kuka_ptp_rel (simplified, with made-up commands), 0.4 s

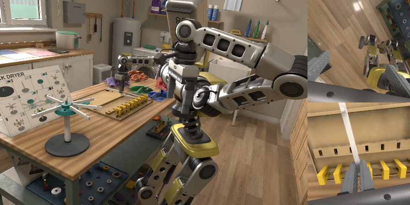R joints 99 116 -101 115 -95 90 37, 227 -523 129, -1 -1 -100, -60 -80 1, 7. L joints 26 124 20 131 -34 101 -136, 199 277 387, 0 0 -100, 0 -100 0, 110. Torso joints 411. Base. Camera 478 857 631, -31 -88 -37, -95 29 11

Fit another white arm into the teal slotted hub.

R: PTP_REL {A1 1.35, A2 -13.90, A3 2.51, A4 3.97, A5 3.97, A6 3.21, A7 12.37}
R: GRIP(0.0)
L: PTP_REL {A1 0.01, A2 0.12, A3 0.13, A4 -0.27, A5 0.15, A6 0.19, A7 -0.10}
SET_torso({t1 -1.5})
